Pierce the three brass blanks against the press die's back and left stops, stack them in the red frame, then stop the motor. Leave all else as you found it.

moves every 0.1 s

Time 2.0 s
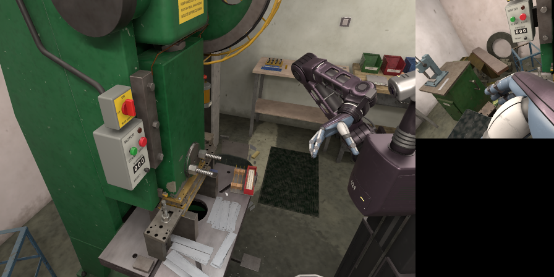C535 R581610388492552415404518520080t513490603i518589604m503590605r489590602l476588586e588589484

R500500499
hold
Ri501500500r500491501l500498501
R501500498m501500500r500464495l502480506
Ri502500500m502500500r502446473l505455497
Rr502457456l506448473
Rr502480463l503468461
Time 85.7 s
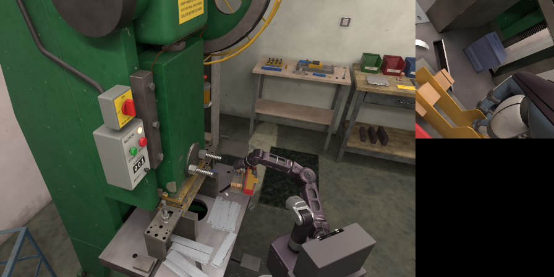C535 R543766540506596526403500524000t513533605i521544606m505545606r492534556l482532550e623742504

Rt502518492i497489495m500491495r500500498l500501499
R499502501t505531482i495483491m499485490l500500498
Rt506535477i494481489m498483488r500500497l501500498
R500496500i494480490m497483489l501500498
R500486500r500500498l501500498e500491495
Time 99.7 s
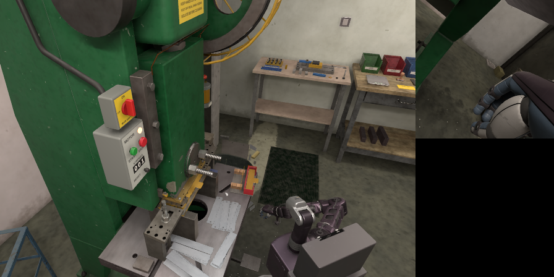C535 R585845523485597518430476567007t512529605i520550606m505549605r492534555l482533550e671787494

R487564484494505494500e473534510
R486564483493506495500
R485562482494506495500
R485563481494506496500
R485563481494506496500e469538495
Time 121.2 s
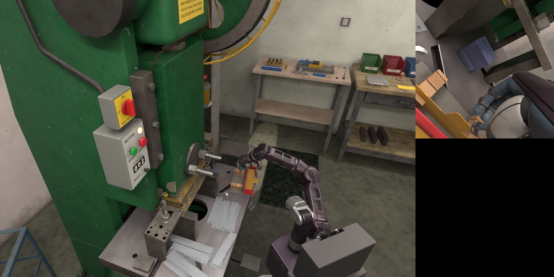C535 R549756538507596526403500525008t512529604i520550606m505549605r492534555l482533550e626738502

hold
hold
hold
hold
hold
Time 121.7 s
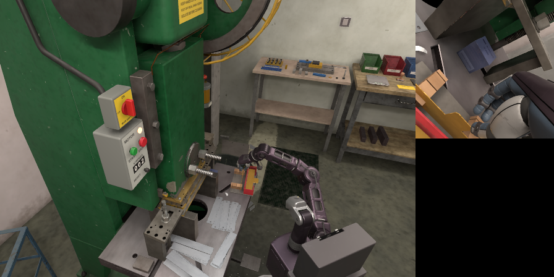C535 R549756538507596526403500525008t512529604i520550606m505549605r492534555l482533550e626738502

hold
hold
hold
hold
hold
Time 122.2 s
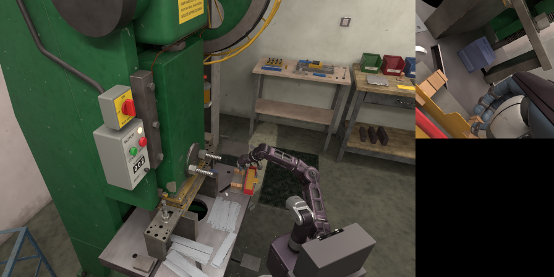C535 R549756538507596526403500525008t512529604i520550606m505549605r492534555l482533550e626738502

R499509501
R499517501e509505502
R499518501e509505502
R499515500e508505502
R499515500
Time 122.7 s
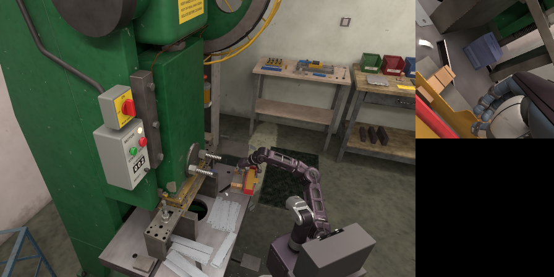C535 R549762538507596526403500525008t512529604i520550606m505549605r492534555l482533550e628740503

R499514501
R499509501
hold
hold
hold
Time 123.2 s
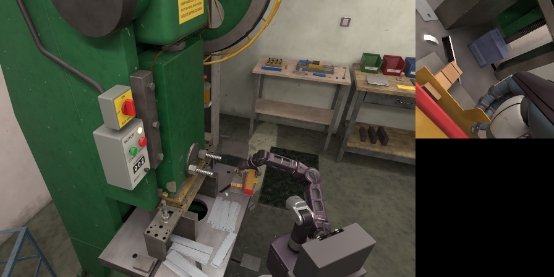C535 R549766538507596526403500525008t512529604i520550606m505549605r492534555l482533550e629741504

hold
hold
hold
hold
hold
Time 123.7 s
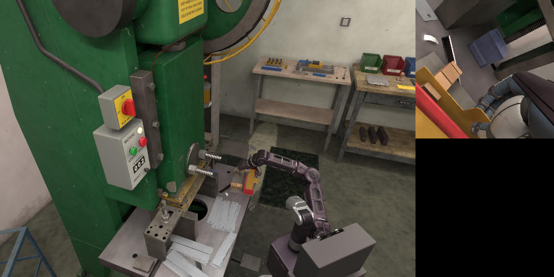C535 R549766538507596526403500525008t512529604i520550606m505549605r492534555l482533550e629741504

hold
hold
hold
hold
hold
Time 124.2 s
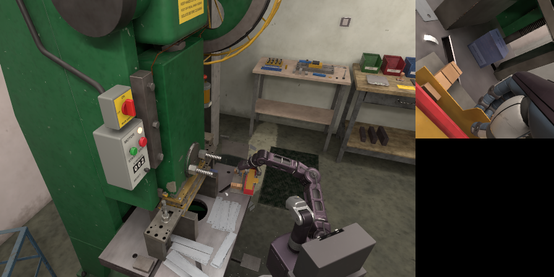C535 R549766538507596526403500525008t512529604i520550606m505549605r492534555l482533550e629741504

hold
hold
hold
hold
hold
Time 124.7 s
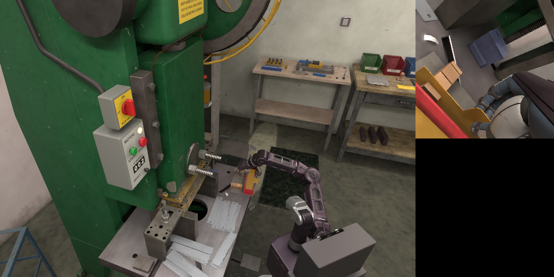C535 R549766538507596526403500525008t512529604i520550606m505549605r492534555l482533550e629741504

Rt500502500i500497500m500498500
Rt500505500i500494500m500495500
Rm500495500
Rt500505500i499494500m500495500
Rt500504500i499498500m500499500
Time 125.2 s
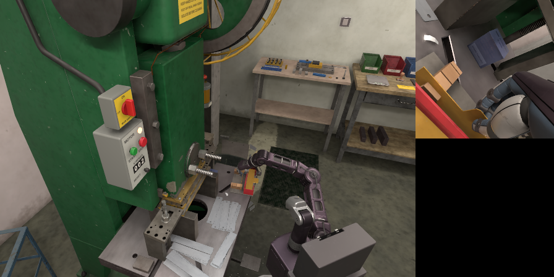C535 R549766538507596526403500525000t512533605i521545606m505545606r492534555l482533550e629741504

Rt501510496i498494497m499495497r500500499
Rt503524488i496487494m499488493r500500498l501500498
Rt506534477i495481489m498482488r500500497
hold
R499493500i497480489r500500498l500500498
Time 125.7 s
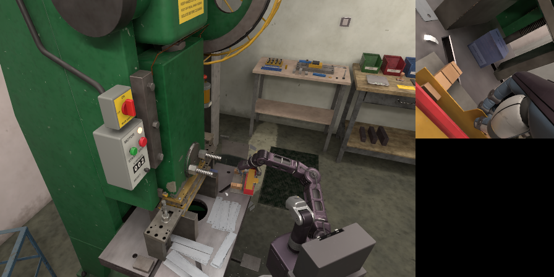C535 R549766538507596526403500525000t512536603i519543605m504544605r492534553l483533548e629741504

R499482500t506532479i496481490r500500498
R499477499502500502500t505532479r500500498l500500498
R500479498504502505500
R501481497506504510500r499500498l500501498
R501481495508504513500
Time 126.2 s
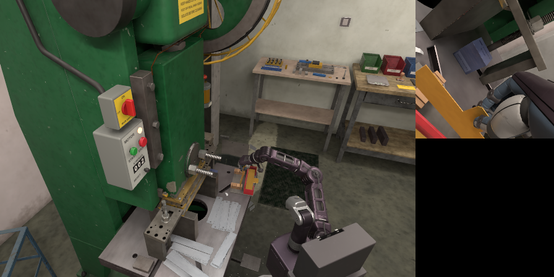C535 R549755538500595531404491528000t513536603i519544605m505544605r492534550l482534545e631738502

R500481492509504515500r500500498l500501498e527497494
R500481491509504516500e526497493
R500482490508503517500e525500494
R499482490507502517500t504531480r500501499l500501499
R498483489507501517500
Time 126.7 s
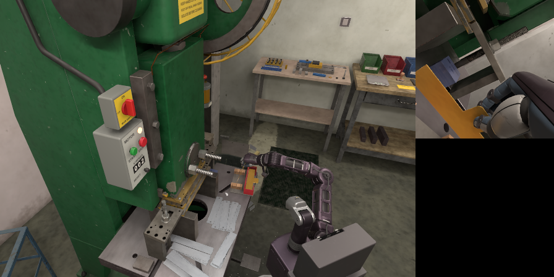C535 R549745533475585546414458530000t513537603i519544605m505544605r492534548l482535543e643737499

R497484487506500517500
R495485486505499517500
R494485485505499518500r499501499
R492486484505498518500
R490487483505497518500
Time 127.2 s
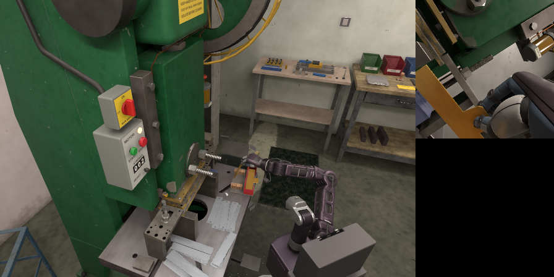C535 R546735525449567554432430522000t512537603i519543605m505544605r491535547l482535543e648742499

R487489482504496518500
R485490479504496518500
R481491477503496517500
R477493475503495518500
R472495473504496518500e469521514
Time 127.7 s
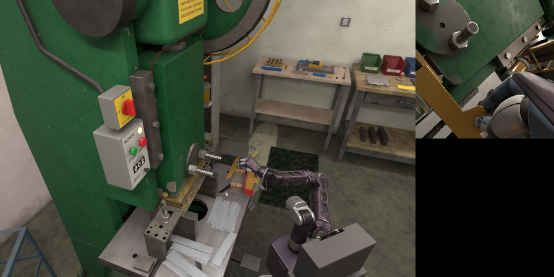C535 R537729513427542553458410513000t512537603i519543605m505544605r491535547l482535543e640751506

R468497470504497518500e458520512
R463499467504498517500e448521509
R459503466504499516500e441520504
R457505467504501514500e437517497
R457506468504503512500e438515491
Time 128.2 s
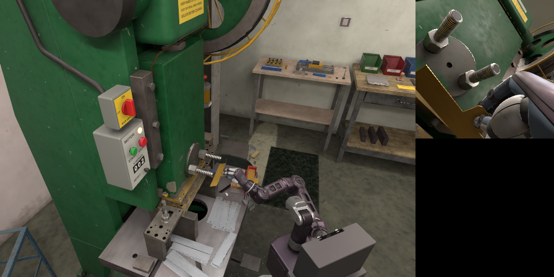C535 R517728496417514553486401505000t512537603i519543605m505544605r491535547l482535543e611761509

R459508471504505510500
R463508475503505508500
R472507481502504506500
R480505487502503504500e478495488
R489503494501502502500e490490493
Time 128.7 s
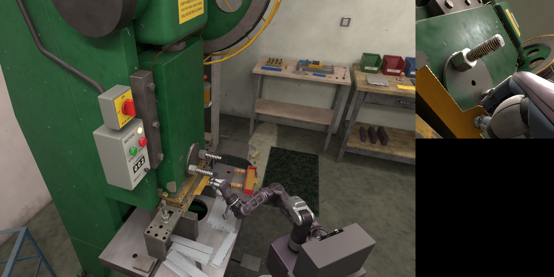C535 R500730484420500560500400500000t512537603i519543605m505544605r491535547l482535543e587766501

Rt503531481m498482488r500501500e497493497
R498501500
hold
hold
R499501501
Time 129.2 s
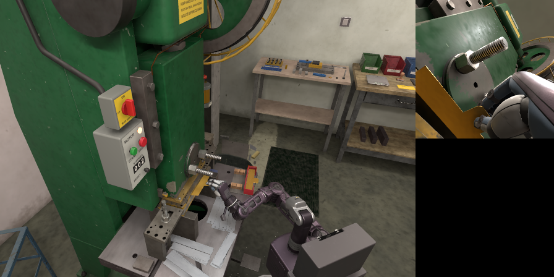C535 R499730483420500561500400500000t512536603i519543605m505544605r491536547l482535543e586764500

hold
hold
hold
hold
hold
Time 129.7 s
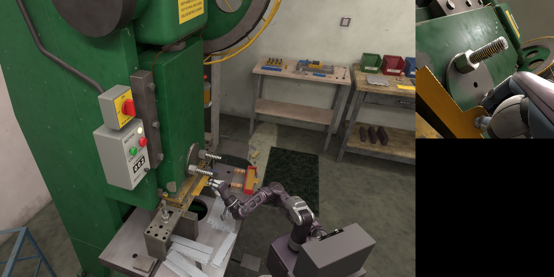C535 R499730483420500560500400500000t512536603i519543605m505544605r491536547l482535543e586764500

hold
hold
hold
R494501502502501499500
R489501504504501499500
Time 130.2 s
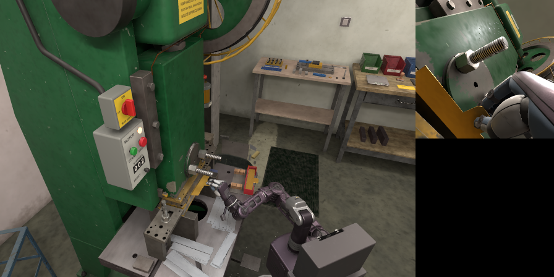C535 R499730483421500561500400499000t512536603i519543605m505544605r491536547l482535543e585764500

R486505504
R486509505
R486511505
R487511505
R488509504
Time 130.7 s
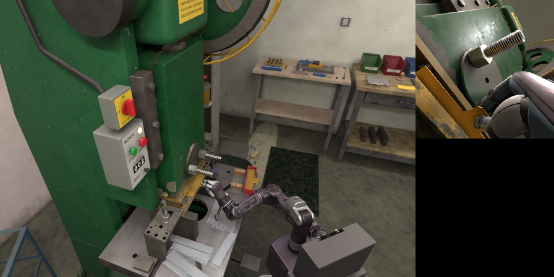C535 R492734486421498561500400497000t512536603i519543605m505544605r491536547l482535543e582767498

R489507504
R490504501
R492502498
R494501496500500499500e498495498
R493502495
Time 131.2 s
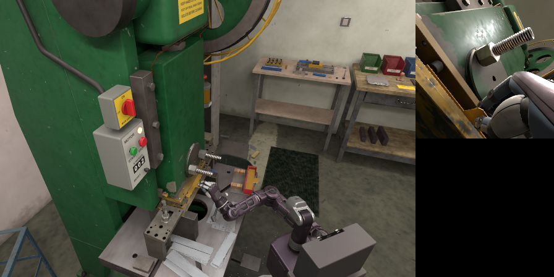C535 R488735485421498561500400496000t512536603i519543605m505543605r491536547l482535543e580767497

R494502496
hold
hold
hold
hold
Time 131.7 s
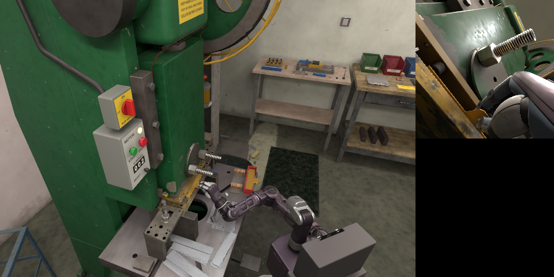C535 R488735485421498562500400497000t510536603i519543605m505543605r491536547l482535543e579767496

hold
hold
R498501500500500500500t507531481
hold
hold
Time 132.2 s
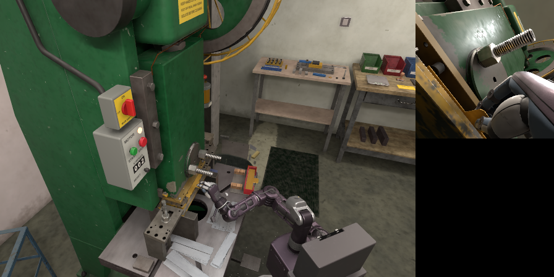C535 R488735485422498562500400497000t510536603i519543605m505543605r491536547l482535543e579767496

hold
R498501501500500500500
hold
hold
hold
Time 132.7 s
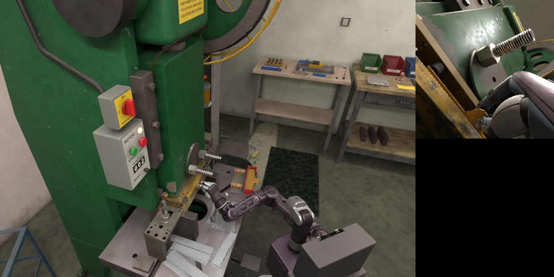C535 R488735485422497562501400497000t510536603i519543605m505543605r491536547l482535543e579767496

hold
hold
Rm498483489
Rt507530481m498484489
Rt507527484i496484492m498486491
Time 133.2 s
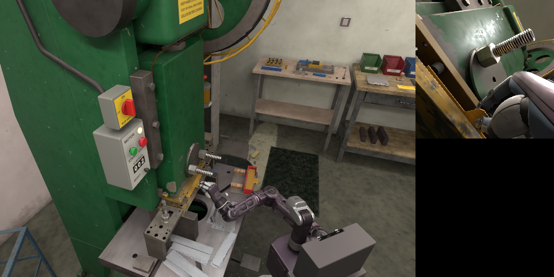C535 R488735485422497562501400497000t510536603i519543605m505543605r491536547l482535543e579767496

R497502499t503511495i499493497m499494497
R496502498500499498500t500498500i500501500m499502501
R495502498t500496500i499503500m499504501
R496502498t500496500i500505500m500506500
hold
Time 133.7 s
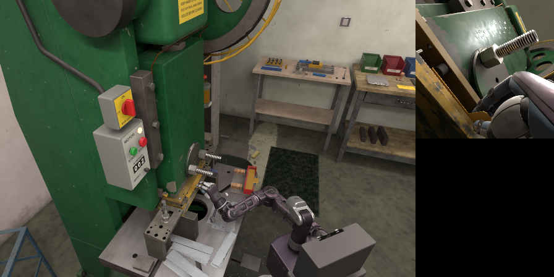C535 R487736484421499561499400497002t511532603i520546605m505547605r491536547l482535543e578767496

Ri500502500m500502500
Rt500499500i499502500
Ri499501500
R499501501
R500501501
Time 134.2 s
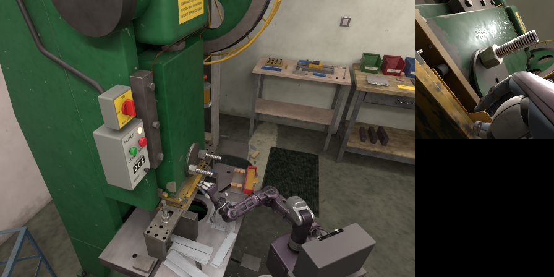C535 R487736484421499561499400497005t511531603i519549605m505549605r491536547l482535543e578767496

R502501500
R506501499r500500501l500500501
R510500498500499500500t501499501i501500500r500497503l501497503
R514500497499497500500m500501500r500499504l500499503
R518499496498495501500t502499501r500498504l500498505
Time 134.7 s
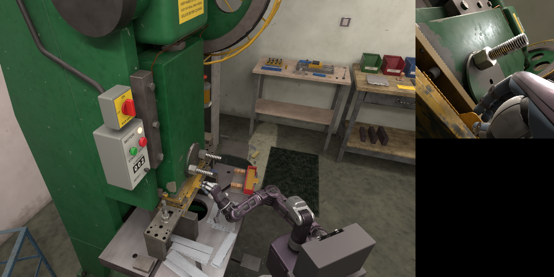C535 R492735483420499560499400497007t511530604i520549605m505549605r491534550l482534545e582767498

R520498495497494501500r500500505e518498511
R514499496498495500500l500500502
Rl501500501
Rr500500502l501500501
Rr500500501
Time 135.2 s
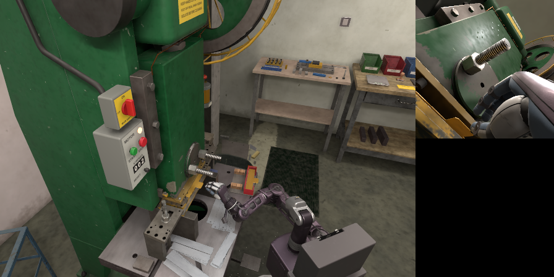C535 R498735481416500554500400500008t513529604i520549605m505550605r491534555l482533549e586767501

Rl500500501
hold
hold
hold
hold
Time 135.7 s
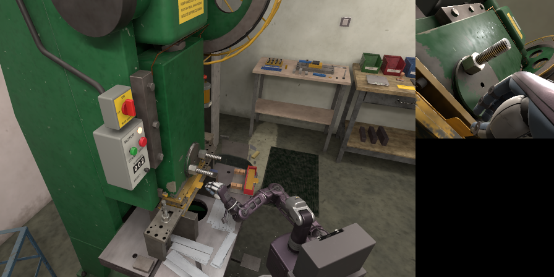C535 R498735481416500554500400500008t513529604i520549605m505550605r491534555l482533550e586767501

hold
hold
hold
hold
hold
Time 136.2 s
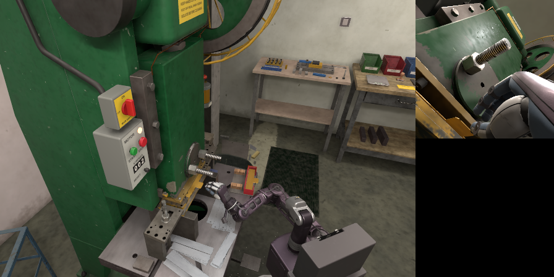C535 R498735481416500554500400500008t513529604i520549605m505550605r491534555l482533550e586767501

R508500507499500498500e510506506
R519500515498500495500e522509512
R531500525496499492500e539504518
R541499531495499490500e555494520
R549500535495499489500e569488518
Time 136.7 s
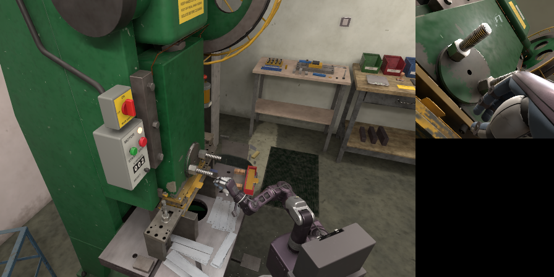C535 R511735490416512554489401505008t513529604i520549605m505550605r491534555l482533550e602768508

R553501537495500487500e577486512
R555503537494500486500e582487504
R554505535493500487500e581487494
R555508536493501486500
R554512535492501486500
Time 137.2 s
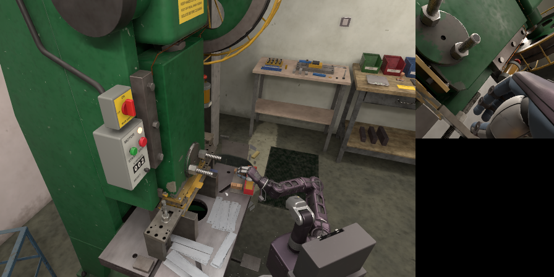C535 R541737509422537551466407515008t513529604i520549605m505550605r491534555l482533550e643762508

R554517534492501486500
R553522532491502486500
R549528530491502485500e554496465
R547534527490502485500
R543541523490503486500
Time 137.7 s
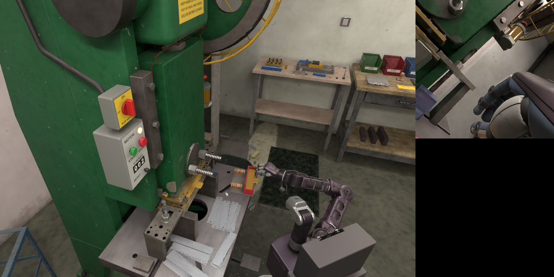C535 R570751525437563545445422530008t513529604i520549605m505550605r491534555l482533550e674761492

R537549519490504486500
R529556515490504486500
R523560510491504486500
R517563505491504487500
R511565501491504488500
